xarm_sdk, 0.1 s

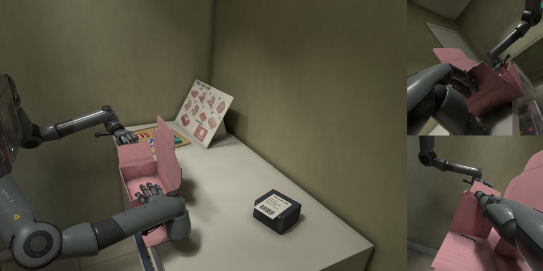R 488 -161 6, -21 55 -81, 11 84 54, 28, tips 58 103 74, 33 143 97, 6 152 101, -22 143 98. L 494 195 70, 17 -67 -72, -19 70 -69, 60, tips 17 -9 124, 27 -85 125, 6 -85 124, -16 -85 121. Base. Camera 327 -946 681, 39 82 -42, 91 -41 3
right.set_servo_cartesian([488.0, -160.8, 5.7, 146.5, -13.7, -178.4])
right.set_gripper_position(246)
right.move_thumb(57.6, 103.3, 73.9)
right.move_index(33.3, 142.7, 96.6)
right.move_middle(5.6, 152.4, 101.2)
right.move_ring(-21.8, 143.4, 98.0)
left.set_servo_cartesian([493.6, 195.0, 70.4, -136.1, -0.2, -165.2])
left.set_gripper_position(530)
left.move_thumb(17.0, -8.6, 123.5)
left.move_index(27.0, -85.0, 124.7)
left.move_middle(5.6, -85.0, 124.3)
left.move_ring(-16.0, -85.3, 120.9)
base.move(0.0, 0.0, 0.0)

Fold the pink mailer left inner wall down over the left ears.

right.set_servo_cartesian([487.5, -160.8, -0.3, 146.8, -14.5, -178.5])
right.set_gripper_position(247)
right.move_thumb(57.8, 103.0, 74.5)
right.move_index(33.0, 142.8, 96.5)
right.move_middle(5.6, 152.6, 101.1)
right.move_ring(-21.9, 142.1, 99.6)
left.set_servo_cartesian([499.4, 159.2, 87.9, -133.1, -0.3, -172.7])
left.set_gripper_position(532)
left.move_thumb(16.9, -8.8, 123.5)
left.move_index(26.8, -85.6, 124.8)
left.move_ring(-16.1, -85.1, 120.8)
